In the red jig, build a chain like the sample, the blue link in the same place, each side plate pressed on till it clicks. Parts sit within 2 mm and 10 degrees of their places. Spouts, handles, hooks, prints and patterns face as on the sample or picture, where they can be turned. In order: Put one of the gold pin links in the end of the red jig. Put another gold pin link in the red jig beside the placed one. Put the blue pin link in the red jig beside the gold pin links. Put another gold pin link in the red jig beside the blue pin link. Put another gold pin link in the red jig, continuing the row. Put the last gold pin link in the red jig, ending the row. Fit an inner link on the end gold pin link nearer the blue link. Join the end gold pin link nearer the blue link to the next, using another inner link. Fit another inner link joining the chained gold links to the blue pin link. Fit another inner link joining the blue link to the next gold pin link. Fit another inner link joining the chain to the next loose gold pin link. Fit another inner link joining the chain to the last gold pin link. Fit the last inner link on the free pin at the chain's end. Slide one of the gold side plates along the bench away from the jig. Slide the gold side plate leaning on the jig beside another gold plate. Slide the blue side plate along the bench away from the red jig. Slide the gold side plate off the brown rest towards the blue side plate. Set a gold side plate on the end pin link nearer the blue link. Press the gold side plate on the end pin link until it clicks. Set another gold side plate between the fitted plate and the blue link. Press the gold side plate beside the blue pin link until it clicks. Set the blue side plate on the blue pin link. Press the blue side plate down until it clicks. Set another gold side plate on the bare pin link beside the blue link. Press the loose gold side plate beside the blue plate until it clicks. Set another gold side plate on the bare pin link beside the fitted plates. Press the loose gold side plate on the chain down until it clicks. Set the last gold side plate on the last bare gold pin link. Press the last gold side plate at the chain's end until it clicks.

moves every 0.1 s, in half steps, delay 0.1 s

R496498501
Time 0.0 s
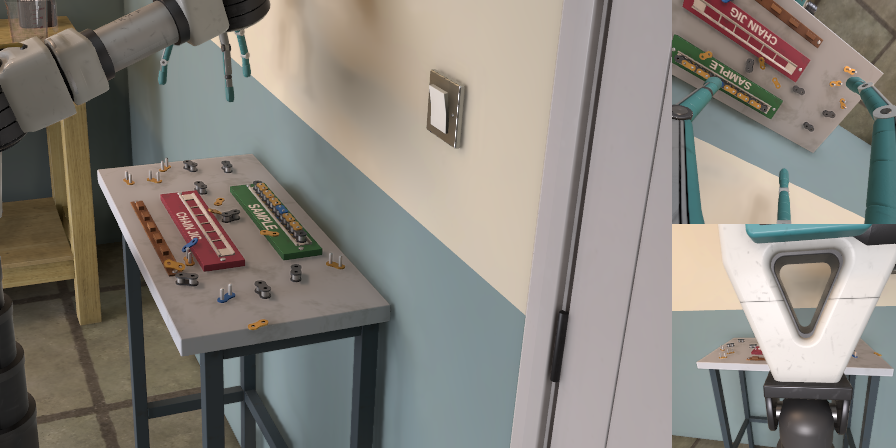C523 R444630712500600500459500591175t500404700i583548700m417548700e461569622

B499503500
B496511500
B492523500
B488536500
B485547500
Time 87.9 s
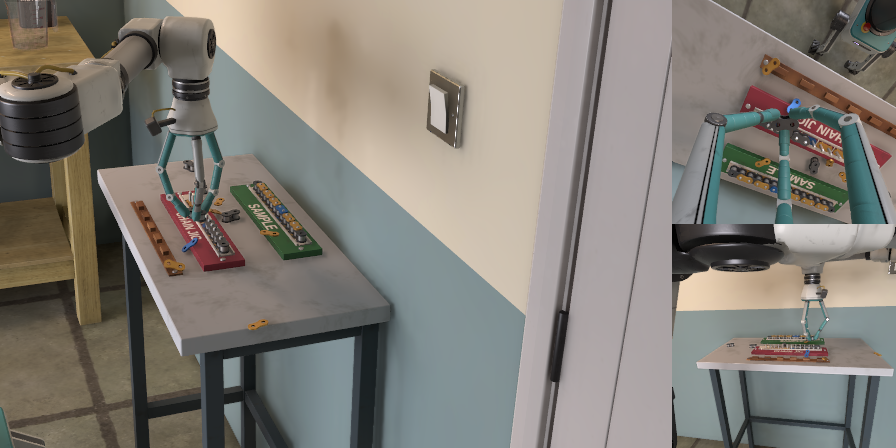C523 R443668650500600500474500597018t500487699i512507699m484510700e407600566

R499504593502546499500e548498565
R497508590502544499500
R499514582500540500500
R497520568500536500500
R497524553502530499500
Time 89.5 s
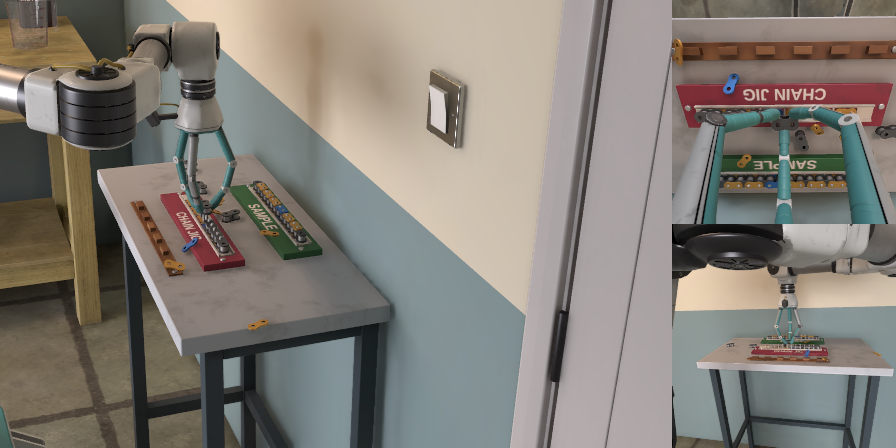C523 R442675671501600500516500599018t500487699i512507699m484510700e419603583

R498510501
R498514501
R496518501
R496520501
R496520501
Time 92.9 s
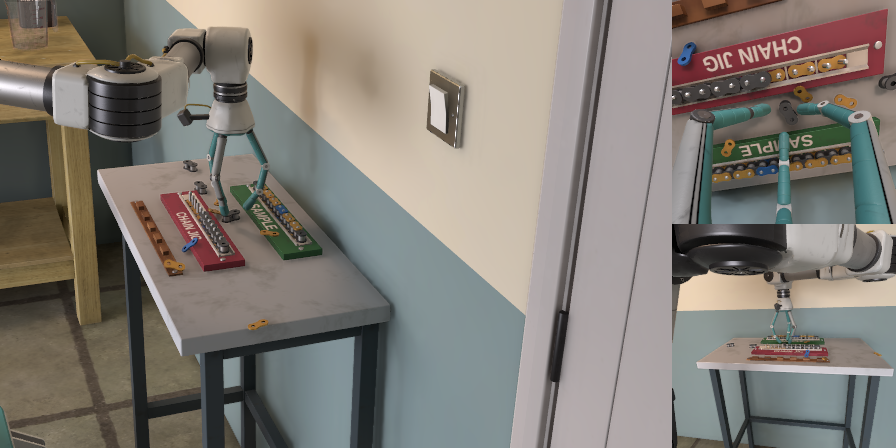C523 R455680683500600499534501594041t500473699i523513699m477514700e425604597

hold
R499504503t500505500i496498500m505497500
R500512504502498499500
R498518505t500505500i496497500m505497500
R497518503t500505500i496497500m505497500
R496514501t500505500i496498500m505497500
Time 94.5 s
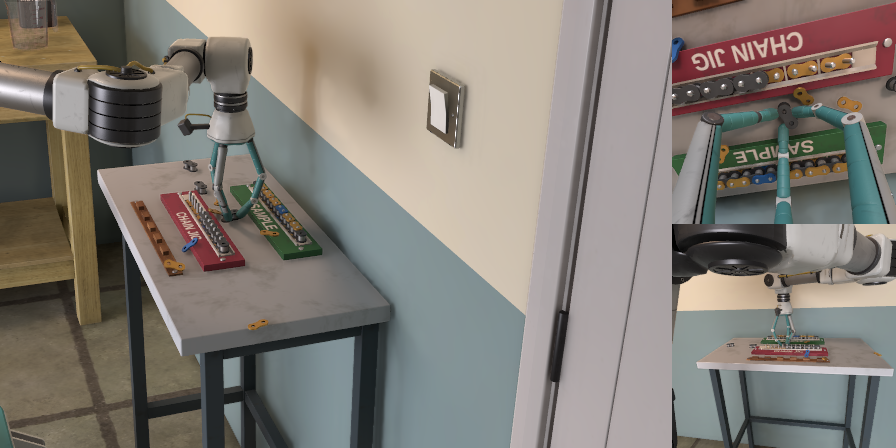C523 R455684684500600500533500594018t500485698i516509700m488506699e425607597

hold
R498490501
R498482501500496500500
R496476501500490500500
R496476500500480500500
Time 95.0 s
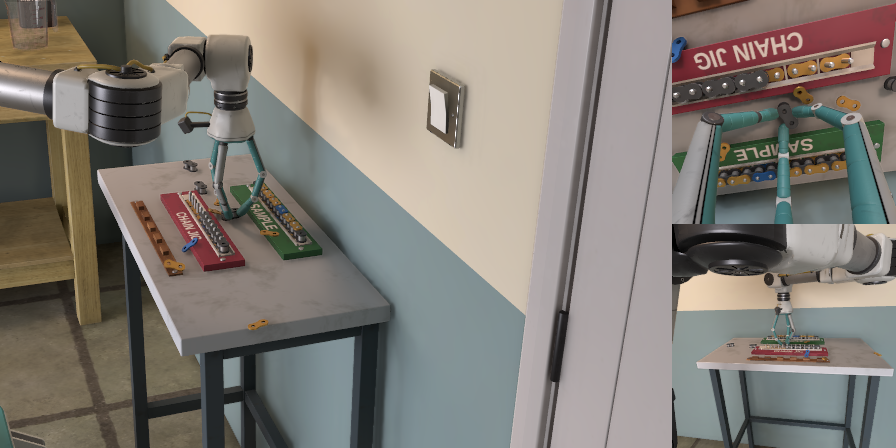C523 R455682684500600500531500595018t500485698i516509700m488506699e425606597

R496474500500470500500
R496472500500464500500t500502500i494496497m505501499e499484496
R494468502500458500500
R492468501500456500500
R489470500500454500500
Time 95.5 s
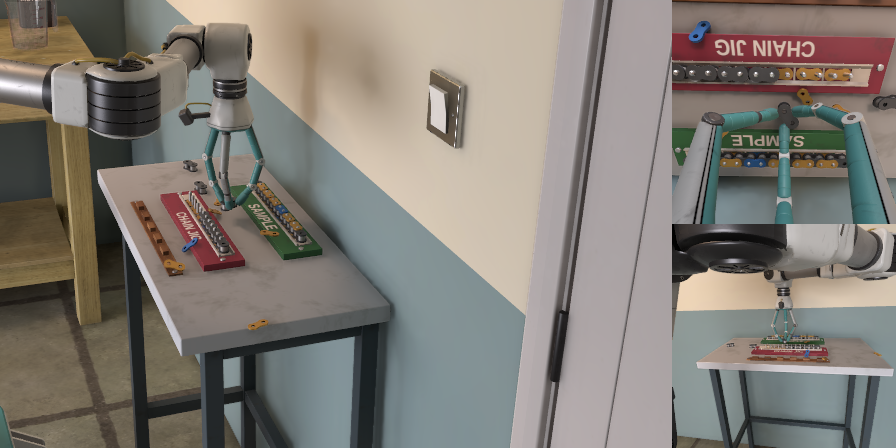C523 R455678684500600500510500600019t500485699i516509699m488507699e425603597

R487470499500454500500
R485470500500454500500i493497498m503500499
R480472499500454500500
R476478499500454500500
R473484496500454500500
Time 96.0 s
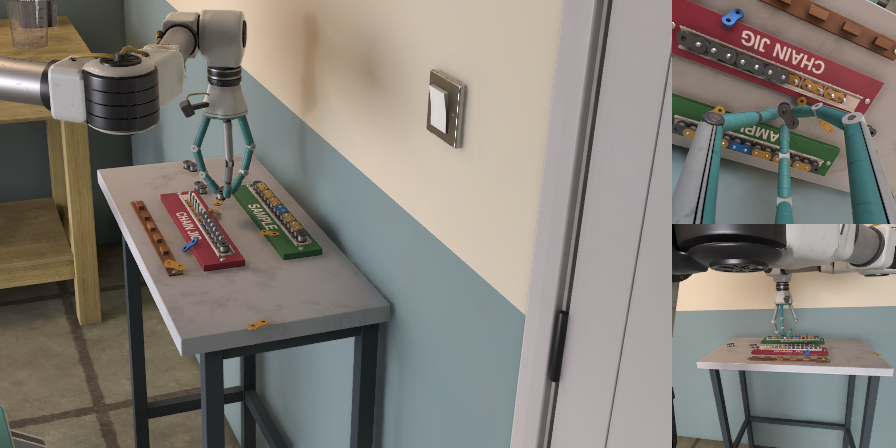C523 R452672683500600500473500596019t500485699i516509699m488507699e424601595

R469490497500454500500
R469494497500454500500e496494489
R469498497500454500500
R468500496500454500500
R468502496500454500500
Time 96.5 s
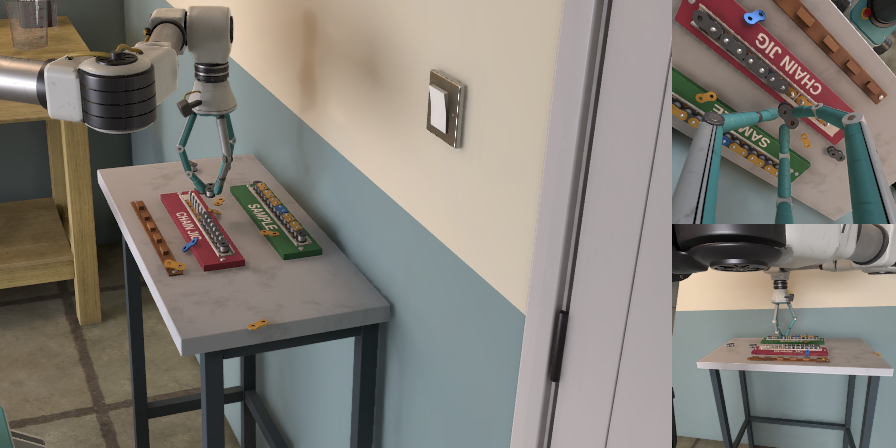C523 R446671682500600501443499582019t500486699i516509699m488507699e423600593

R471506497498456501500
R478508498500462500500
R485512500500470500500
R491514499500480500500
R494514500500488500500
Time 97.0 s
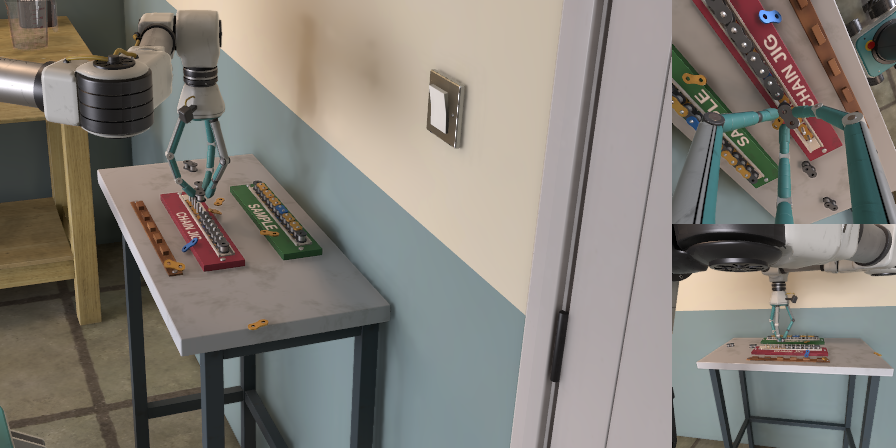C523 R442673682500600500423499564019t500486699i516509699m488507699e423602592

hold
R496504501499496498500
hold
hold
hold
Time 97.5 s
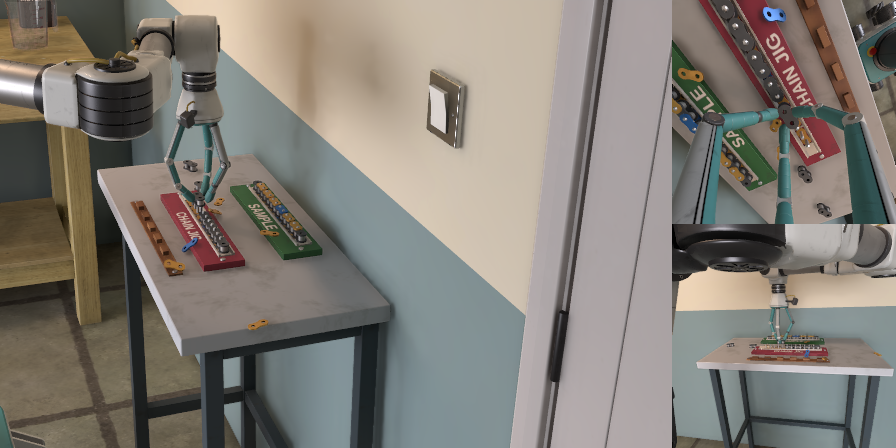C523 R442675682500600500421500562019t500486699i516509699m488507699e423602592

R499500503500504500500i492498498m504499499
R500504504500508500500
R500508504500508500500
R497510503i493496498
R496514501
R496518501
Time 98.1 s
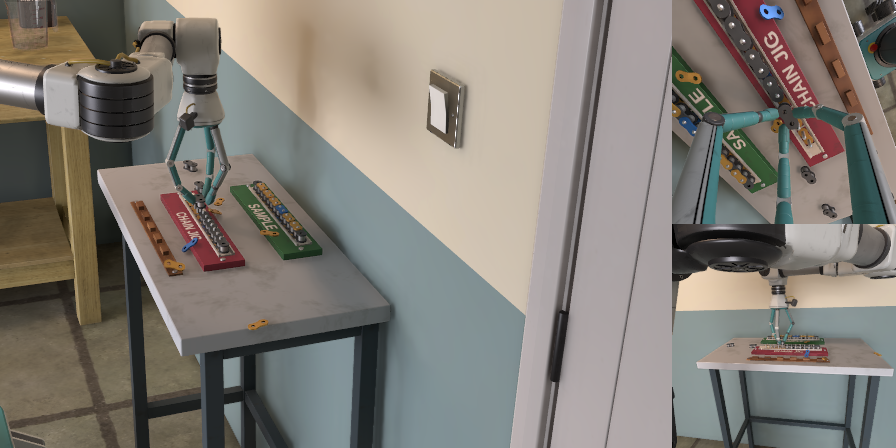C523 R442676682500600500424500565018t500486699i515510699m488507699e423603592

R496522501
R498520501
R498514501
hold
hold
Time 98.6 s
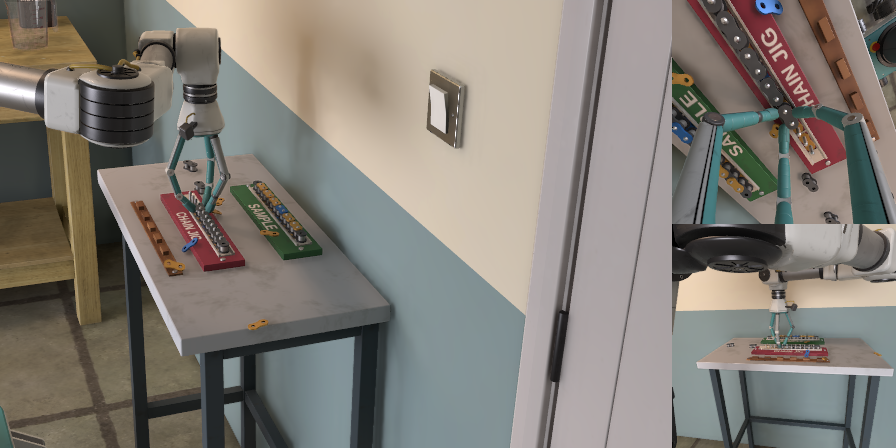C523 R442681682500600500424500565018t500486699i516510699m488507699e423605592

hold
Rt500501500i497498499m502500500
R496498501t500499500i500500501m500500501
R496496501i501501500m499501500
Rt500498500i501501500m499501500
Rt500498500i502501499m498502499
Rt500497500i502501500m497502500
R499488503t500491500i507504500m491505500
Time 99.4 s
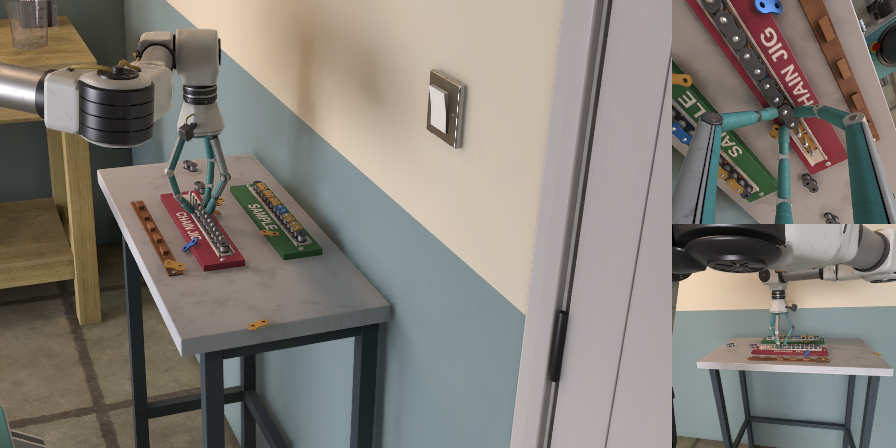C523 R442681682500600500424500565024t500483699i518511699m486508699e423605592

R498476505500498500500t500491500i505503500
R496464521500496500500i503501500e507480517
R492460540500494500500
R490464566500492500500
R486472590500490500500
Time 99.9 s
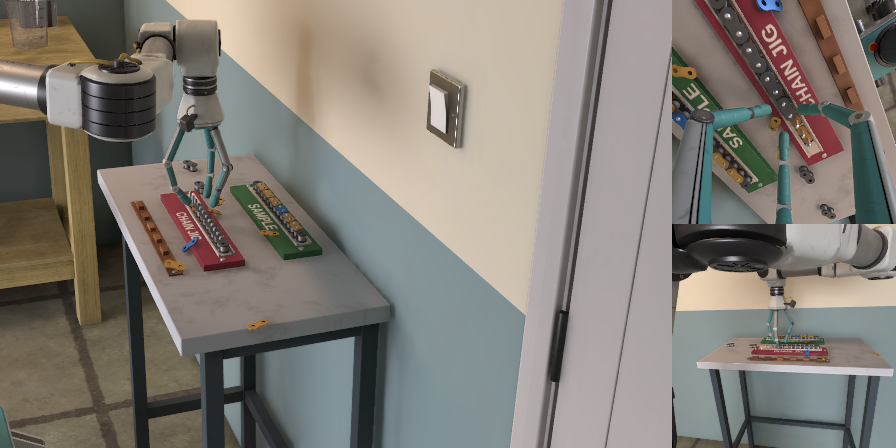C523 R441676685500600500423500563040t500474699i523513699m477513699e424603595

R483482608500486500500
R483490619500486500500
R483500619500486500500e519500611
R484510610500488500500e512502601
R486520590499488498500
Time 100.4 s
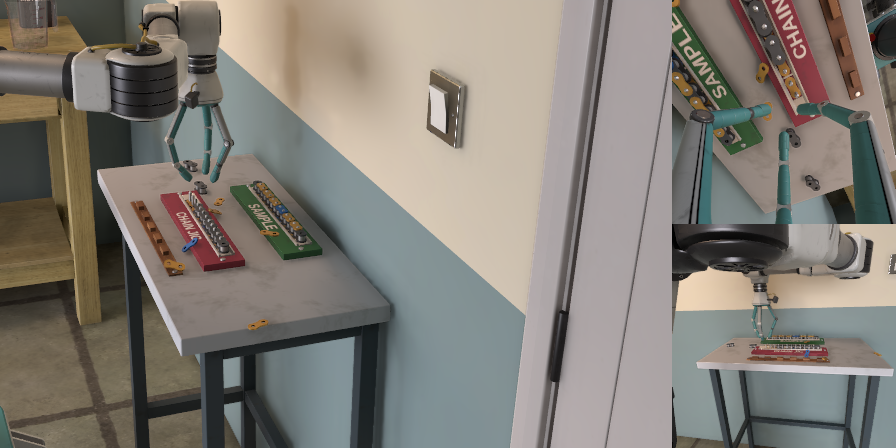C523 R439673708499600500417500556040t500474699i523513699m477513699e430601620

R489528569501490497500
R491530542502492499500
R496528521
R497518508
hold
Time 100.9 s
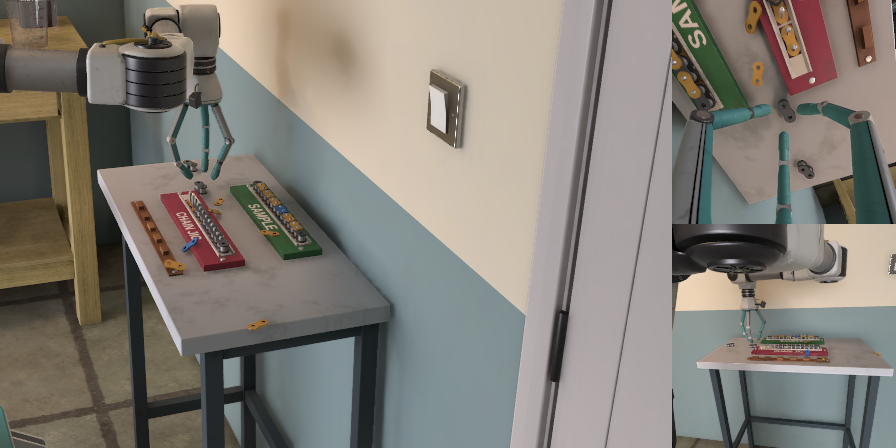C523 R437679720499600500414500550040t500474699i523513699m477513699e430604628

hold
hold
hold
R497506499499500498500t500504500i496498500m504498500
R497514499
R497522499i496498500m504498500
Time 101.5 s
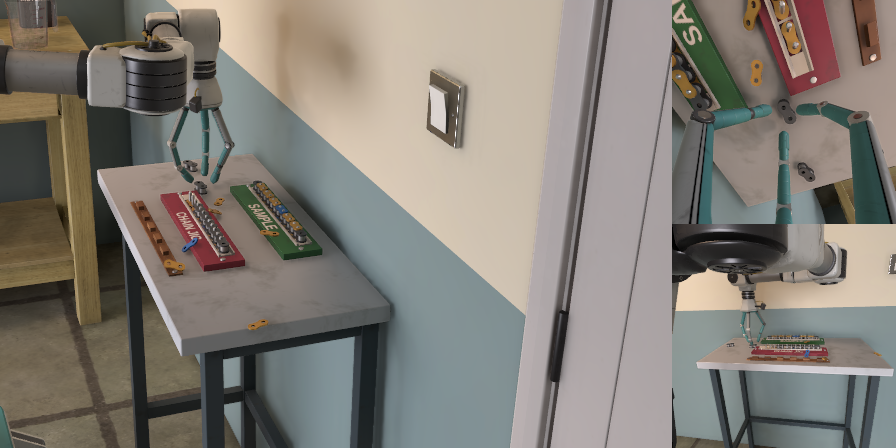C523 R437681720500600500414500550033t500477699i520512699m480511699e430605628

R498522501t500504500i496498500m504498500
R498516501i496498500m504498500
R498510501t500504500i496498500m504498500
Rt500503500i496498500m504498500
Rt500503500i496498500m504498500
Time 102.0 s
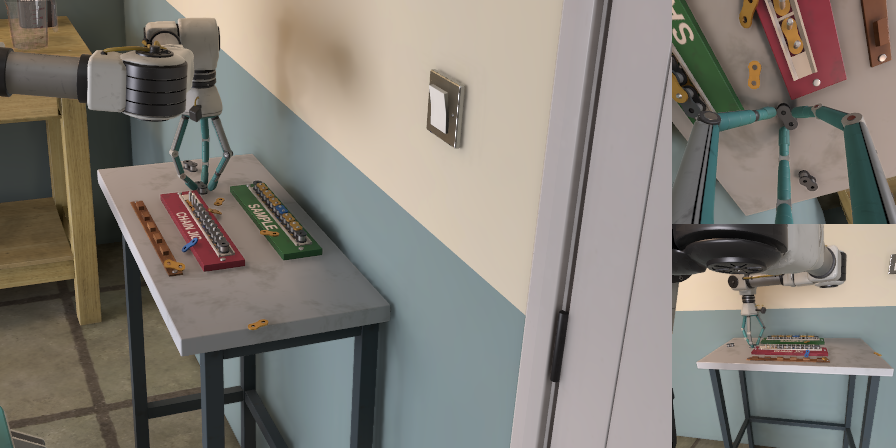C523 R437684720500600500414500550023t500482699i515509699m485509699e430607628

Rt500499501i501500500m499500500
Rt500503499i495497498m505497498
Ri494496498
Rt500504499m506497498
Rm505499499
